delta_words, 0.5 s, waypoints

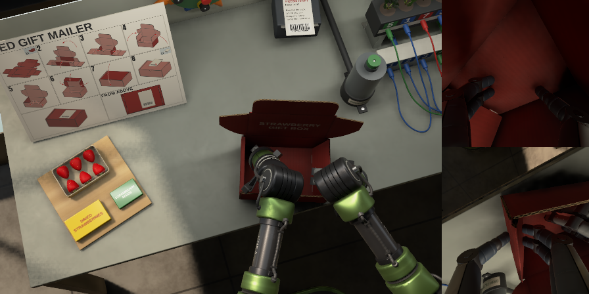R 257 1314 329, -21 93 29, -97 -24 4, 16, tips 0 -16 144, 12 18 146, -12 16 145. L 136 1347 361, 26 95 17, -66 4 75, 66, tips 0 42 145, 12 -42 146, -12 -42 147. Base. Camera 2168, 0 95 30, 100 0 0

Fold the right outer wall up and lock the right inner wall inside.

R right 2 down 19 tipaway 0 close 16t500511496i500488496m500486495 L down 12 near 4 tipnear 1 open 4t500502501i500498501m500500500 B500500500
